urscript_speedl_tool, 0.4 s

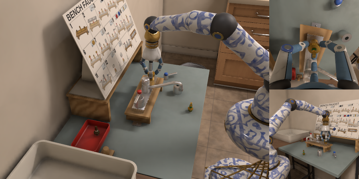R 65 759 1108, 0 100 -2, 80 -1 -60, 35, tips 0 -26 146, 22 13 146, -22 13 147. Base. Camera 871, -1 61 79, 100 2 0

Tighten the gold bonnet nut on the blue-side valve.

speedl(in_tool([-0.001, 0.000, -0.002, 0.00, 0.00, -1.51]), a=5)
rq_move(181)
set_thumb([0.000, -0.006, 0.000])
set_index([0.008, 0.002, 0.000])
set_middle([-0.010, 0.003, -0.002])
set_base([0.000, 0.000, 0.000])
